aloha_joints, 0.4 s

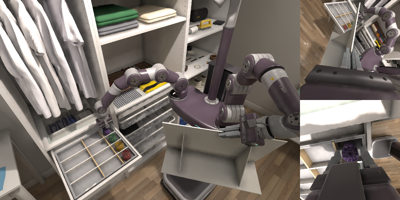R joints 22 55 21 59 -7 43 73, 536 -397 42, 0 -10 -100, -100 -1 0, 63. L joints 50 -7 26 83 -139 -105 -89, 329 286 461, 23 -72 -65, -70 -59 41, 7. Torso joints 803. Base. Camera 781 455 959, -47 -62 -63, -78 62 -4
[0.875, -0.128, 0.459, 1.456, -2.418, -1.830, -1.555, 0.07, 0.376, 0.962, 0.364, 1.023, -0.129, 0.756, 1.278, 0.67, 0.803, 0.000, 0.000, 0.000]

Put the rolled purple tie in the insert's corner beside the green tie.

[0.878, -0.127, 0.458, 1.455, -2.417, -1.835, -1.556, 0.00, 0.378, 0.882, 0.368, 1.074, -0.121, 0.775, 1.264, 0.68, 0.803, 0.000, 0.000, 0.000]
